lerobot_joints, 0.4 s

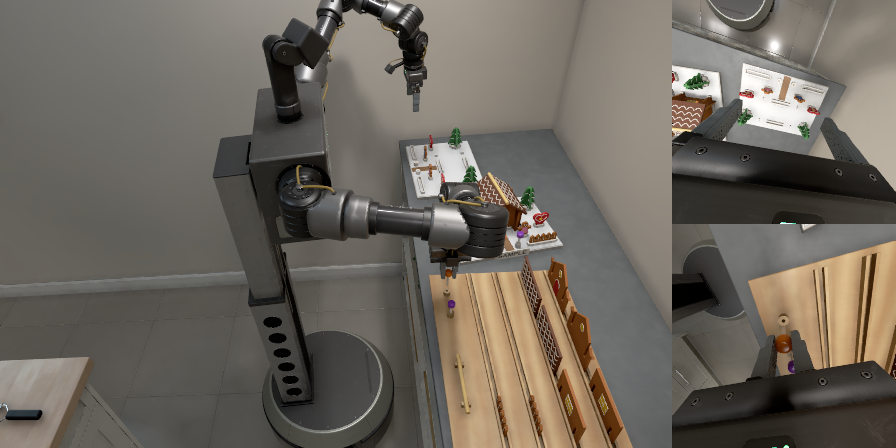R joints 90 22 -114 114 -68 -10 -84, 436 -159 104, 1 -1 -100, 100 -10 1, 20. L joints -31 130 24 114 -63 25 139, 440 455 333, 0 0 -100, 0 100 0, 110. Torso joints 908. Base. Camera 161 -1087 1189, -2 74 -67, 99 -6 -10
{"right_j1.pos": 89.9, "right_j2.pos": 21.6, "right_j3.pos": -114.1, "right_j4.pos": 113.7, "right_j5.pos": -68.1, "right_j6.pos": -9.9, "right_j7.pos": -84.1, "right_grip.pos": 19, "left_j1.pos": -31.4, "left_j2.pos": 129.8, "left_j3.pos": 24.3, "left_j4.pos": 113.8, "left_j5.pos": -63.3, "left_j6.pos": 24.6, "left_j7.pos": 139.0, "left_grip.pos": 100, "t1.pos": 908.2, "forward.pos": 0.0, "left.pos": 0.0, "turn_left.pos": 0.0}

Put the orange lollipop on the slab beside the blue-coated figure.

{"right_j1.pos": 91.2, "right_j2.pos": 21.7, "right_j3.pos": -113.4, "right_j4.pos": 114.7, "right_j5.pos": -68.9, "right_j6.pos": -8.6, "right_j7.pos": -83.2, "right_grip.pos": 0, "left_j1.pos": -31.4, "left_j2.pos": 129.7, "left_j3.pos": 24.3, "left_j4.pos": 113.9, "left_j5.pos": -63.3, "left_j6.pos": 24.6, "left_j7.pos": 139.0, "left_grip.pos": 100, "t1.pos": 908.1, "forward.pos": 0.0, "left.pos": 0.0, "turn_left.pos": 0.0}
